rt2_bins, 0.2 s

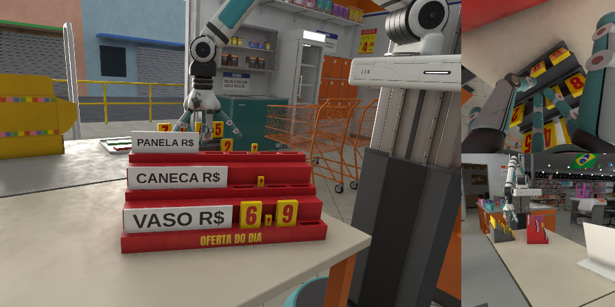R 575 -273 155, 0 0 -100, 2 -100 0, 21, tips 0 -19 147, 113 -37 129, 11 15 147, -11 15 147, -112 -36 129. Base. Camera 924 474 338, -50 -82 -26, -86 51 6

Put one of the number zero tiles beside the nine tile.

0 128 129 123 128 128 128 221 128 128 128 128 128 128 128 128 128 128 128 128 128 128 128 128 128 128
